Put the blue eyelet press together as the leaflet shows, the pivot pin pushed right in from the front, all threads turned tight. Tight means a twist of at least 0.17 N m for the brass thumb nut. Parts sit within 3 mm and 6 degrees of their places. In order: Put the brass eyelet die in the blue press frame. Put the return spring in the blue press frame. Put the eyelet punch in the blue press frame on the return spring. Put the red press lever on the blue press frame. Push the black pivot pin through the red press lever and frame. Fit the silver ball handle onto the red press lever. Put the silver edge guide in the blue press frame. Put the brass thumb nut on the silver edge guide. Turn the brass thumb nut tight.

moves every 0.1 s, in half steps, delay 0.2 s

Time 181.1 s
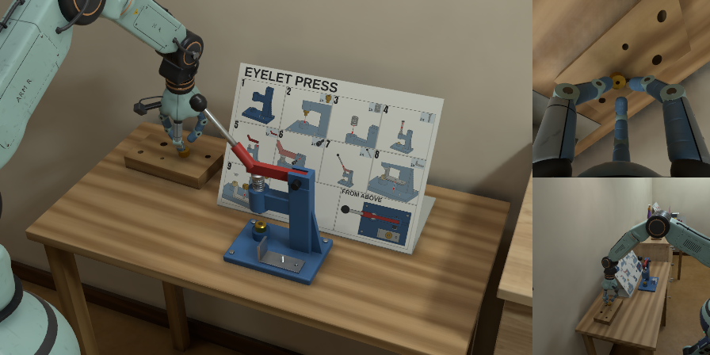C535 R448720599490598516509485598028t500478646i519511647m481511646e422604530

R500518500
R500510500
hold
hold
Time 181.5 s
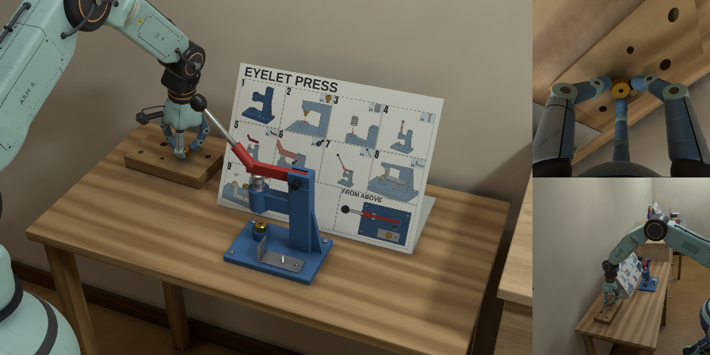C535 R448725599490598516509485598030t500477646i520512647m480512646e423606531

hold
Rt500505500i496497500m504498500
hold
Ri496497500m504498500
Rt500505500i495497500m504497500
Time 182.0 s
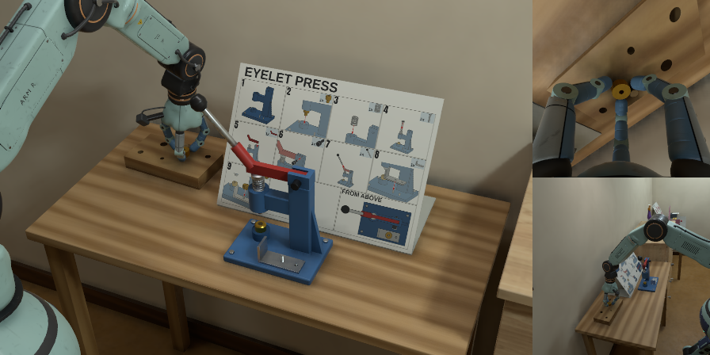C535 R448725599490598516509485598024t500480646i518510647m482510647e423606531

Rt500499500i499500500m504497500
Rt500503499i496498498m504498498
Rt500506497i492495495m507496496
hold
R500492500
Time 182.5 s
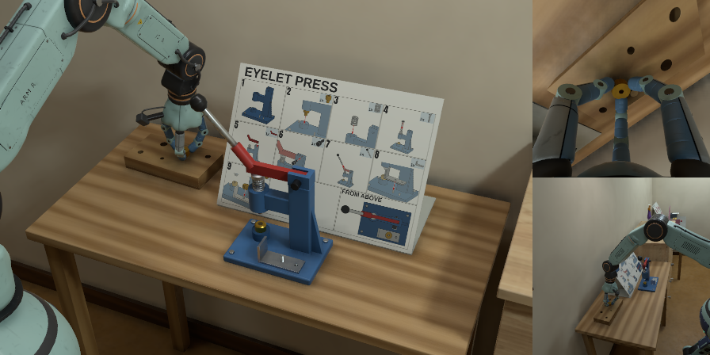C535 R448725599490598516509485598020t500482647i516509647m484509647e423606531

R500476500
R501452498m507496496
R505430496500502500500t500506497
R512414491500504500500
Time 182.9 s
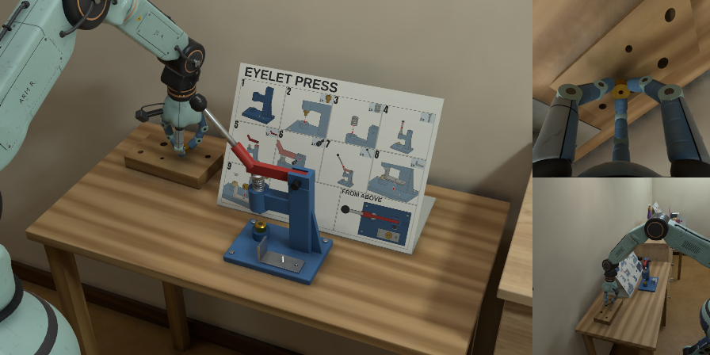C535 R448720599490598516509485598020t500482646i515508646m484509646e422603529

R522406482499506502500t500507497
R533404475499510502500i492496496m508495496
R541410468499512502500t500508497i491495496m509495496
R552414461498516503500t500508496i490494495m510494495
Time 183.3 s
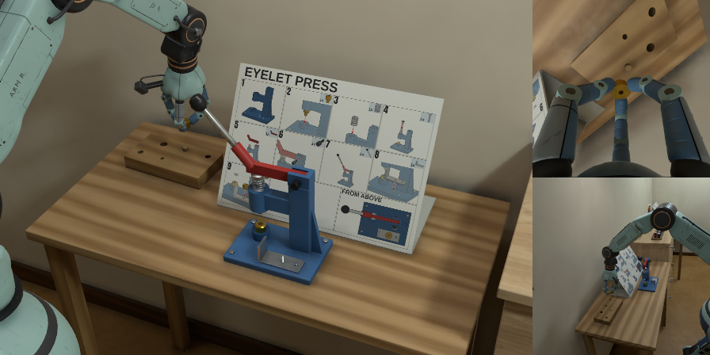C535 R453700596490598517514484598019t500482646i515508646m484509646e421592522

R558426455496518502500
R565432450496518502500
R569436447498520503500
R569440443498520503500
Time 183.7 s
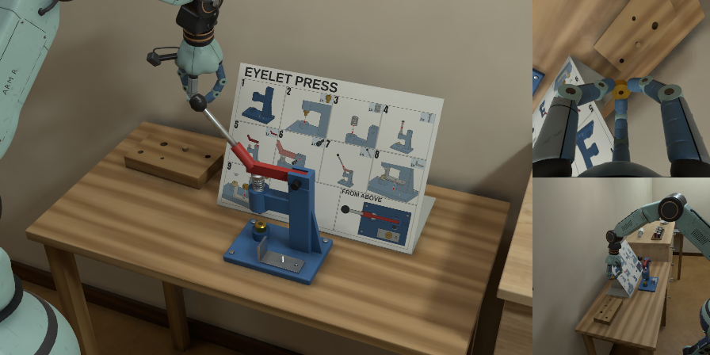C535 R465683586490598517527486595019t500482646i515508646m485509646e423585513

R564446435496520502500
R557454427497520501500
R553464418499518502500
R548476408499516502500
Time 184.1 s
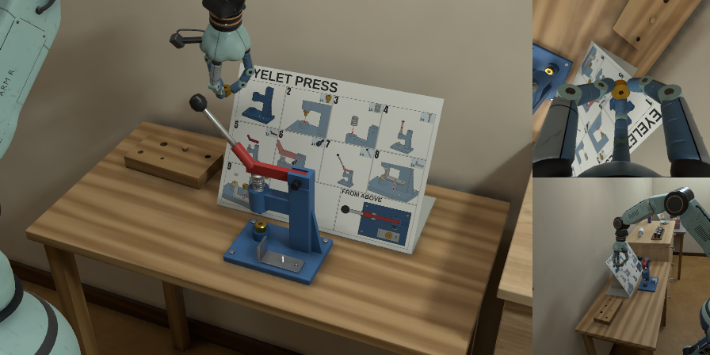C535 R479671572491598517541488590019t500482646i515508646m485509646e425580504

R537488402498516499500
R529498397498514499500
R520506396498510499500
R513516395498508499500
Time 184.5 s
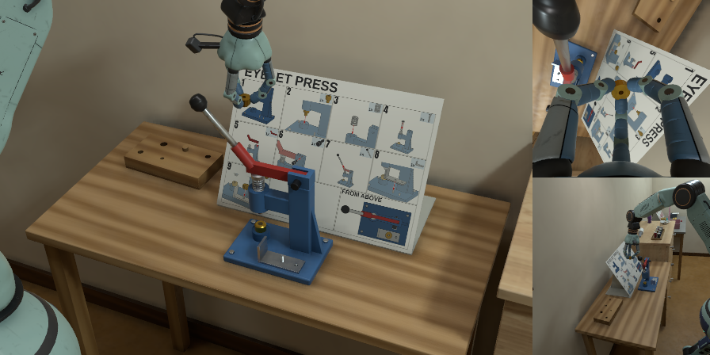C535 R488668551493598518552488585019t500482646i515508646m485509646e425574494

R506522396499508497500
R503528398499508497500
R498530398499506497500
R499536401499504497500
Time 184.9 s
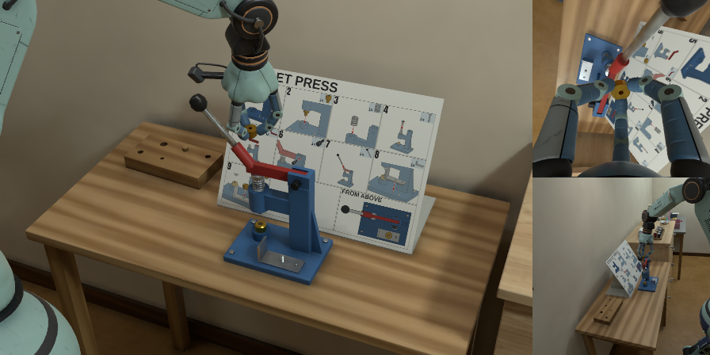C535 R490673528495598519557487581019t500482646i515508646m485509646e423570485

R498542402499504497500
R500552410498504499500
R506564416498504499500
R515576437499504497500
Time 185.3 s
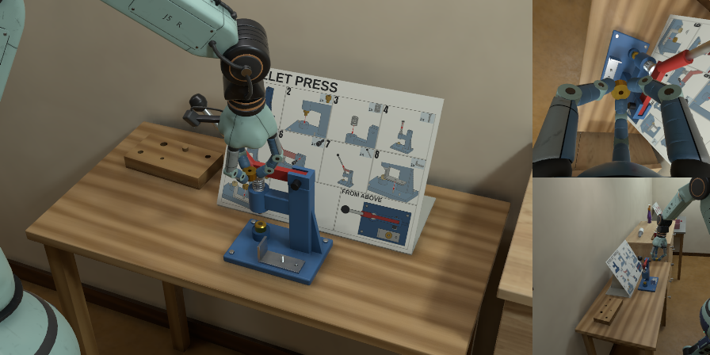C535 R490682507497598520559485579019t500482646i515508646m485509646e423568479

R522590462499504497500
R526594491499504497500i491494496
R531598518
R531588538
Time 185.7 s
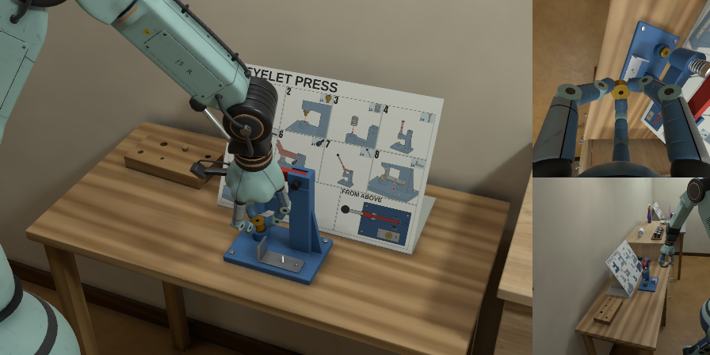C535 R494701498499598520561485578019t500482646i515508646m485509646e436575479

R530578549
R525564549
R519546540501502498500
R511526529
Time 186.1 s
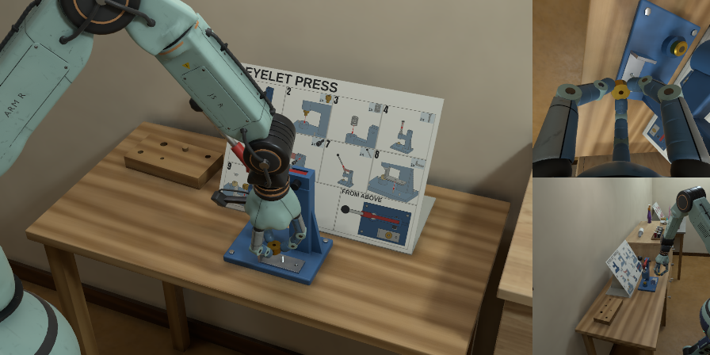C535 R500718507499598519561485578019t500482646i515508646m485509646e448587485

R507512516
R503506506
R501502503
hold
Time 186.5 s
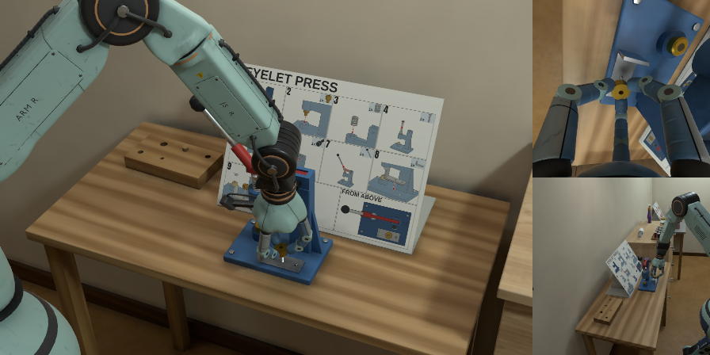C535 R502722511500598520562485577019t500482646i515508646m485509646e450591488

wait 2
R501502503498500499500
R502506505
R501508507498500499500
R501510507
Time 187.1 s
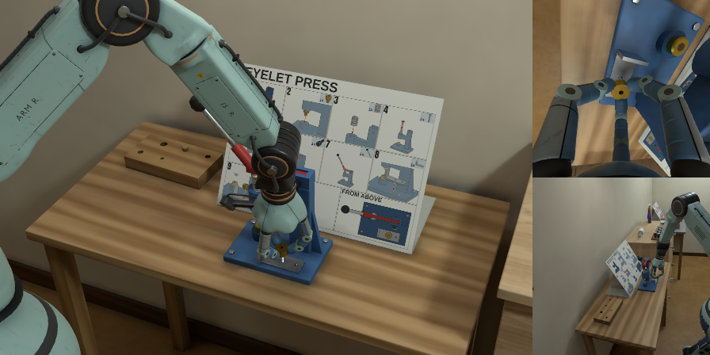C535 R502722512501598519562485577019t500482646i515508646m485509646e450591489

R500510504
R501510503
R500512500
R500512500
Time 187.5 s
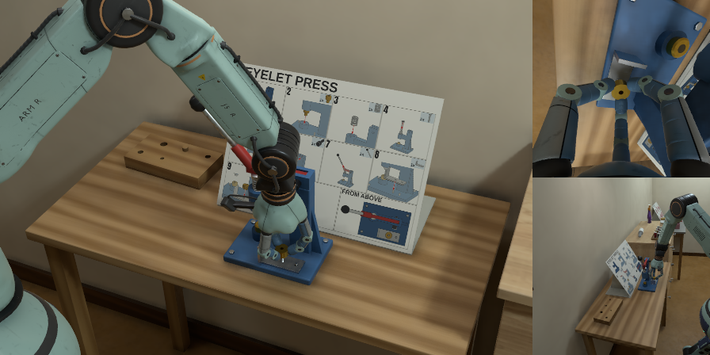C535 R502725513501598519562485577019t500482646i515508646m485509646e451593490

R500508500500504500500
R500506500500510500500
R500502500500512500500
R499500502500514500500
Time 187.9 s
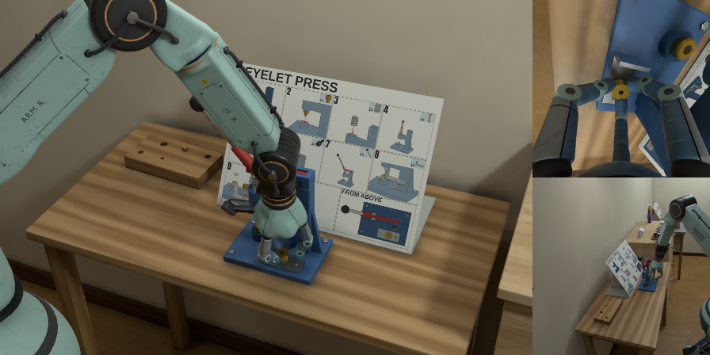C535 R502727513501598518563485576019t500482646i515508646m485509646e452594490

R499502502500514500500
R500500500500514500500
R500500500500514500500
R499502502500514500500
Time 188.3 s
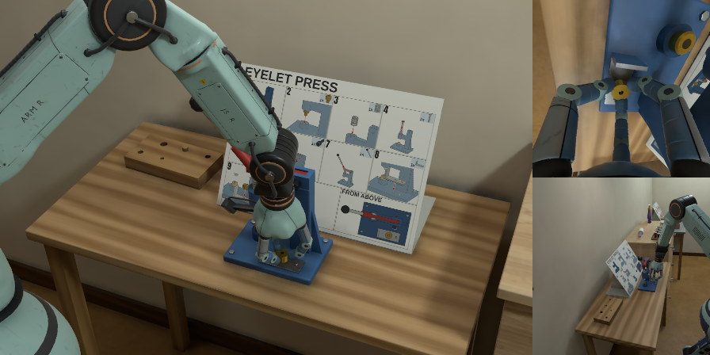C535 R502727513503598518571485569019t500482646i515508646m485509646e452593490

R499500502500514500500
R500500500500516500500
R500502500500516500500
R499502502500514500500
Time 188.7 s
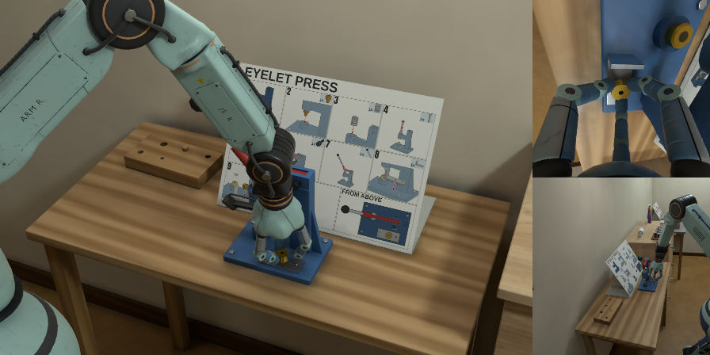C535 R502727513505598518578485561019t500482646i515508646m485509646e451593490

R499500502500508500500
hold
R500502500
hold
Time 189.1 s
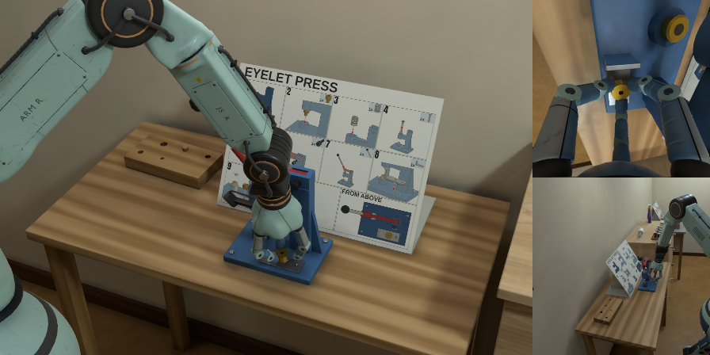C535 R502727513506598517583485554019t500482646i515508646m485509646e451593491

Rt500507498i491495496m508494496
Rt500503499i496498498m504497498
Rt500499500i501500500m499500500
Rt500497500i502501500m498501500
Rt500497500i503501500m497501500
Ri502501500m498501500
hold
Ri502502500
Rt500499500m499501500
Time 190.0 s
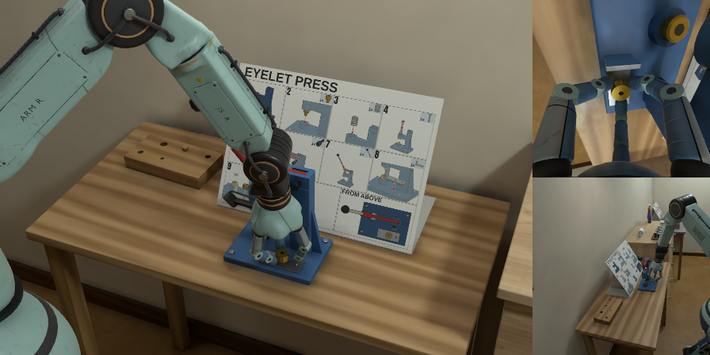C535 R502727513506598517582485555026t500479646i519510646m481511646e451593491

R500498500500496500500
R500498500501490498500
R501496498502482497500
R501496498504476498500i501501500
R499492497503472499500t500499500
R499486497504470498500
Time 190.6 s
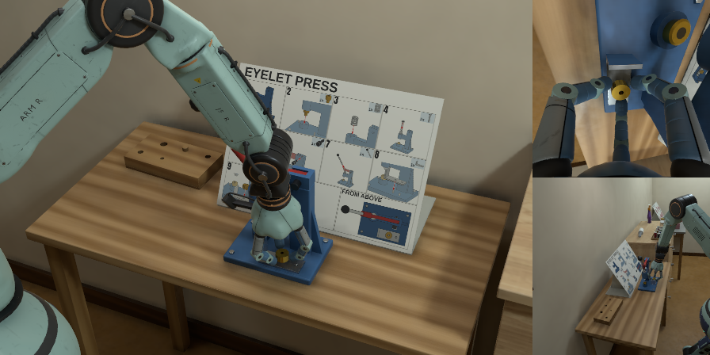C535 R502727513506598519576483562029t500478646i520511646m481511646e451592490

R500482496504474498500
R498482495504482500500
R499486497503490499500
hold
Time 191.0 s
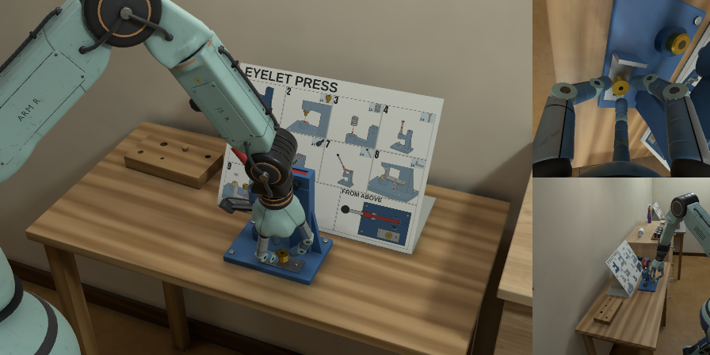C535 R502724512503597522563481576030t500477646i520511646m481511646e450591488

hold
R497500501507498495500t500501500i498499500m501499500
R497496501516498488500t500509500i496498500m503498500
R496494500519498483500
